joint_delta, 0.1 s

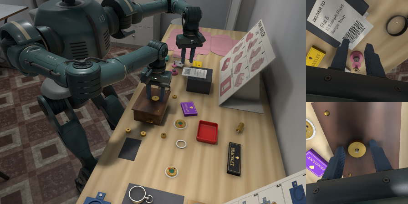R joints 93 -1 -95 93 -87 85 -20, 361 94 84, 0 -1 -100, -92 -40 0, 44. L joints 80 84 -72 125 -86 97 2, 338 356 135, 0 0 -100, -62 -78 0, 29. Torso joints 329. Base. Camera 804 -472 646, -48 60 -63, 77 64 2

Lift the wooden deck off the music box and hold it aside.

R499501499501498498500500 B500500500
